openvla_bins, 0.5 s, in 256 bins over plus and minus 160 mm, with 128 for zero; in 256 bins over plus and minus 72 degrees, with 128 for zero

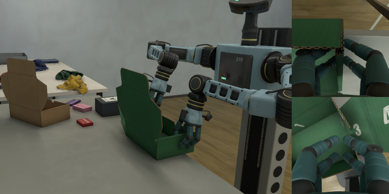R 19 52 1120, -33 94 8, -9 -11 99, 5, tips 18 -9 131, 19 12 131, -19 12 131, -19 -11 131. L 135 168 957, -27 96 12, 47 24 -85, 6, tips 19 11 129, 19 -11 128, -19 -10 128, -19 11 129. Base. Camera 1210, 2 -97 -24

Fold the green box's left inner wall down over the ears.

142 126 92 106 216 118 0 128 132 127 128 123 127 128 123 127 128 132 127 128 128 128 128 128 128 0 128 128 128 128 127 128 128 128 128 128 128 128 128 128 128
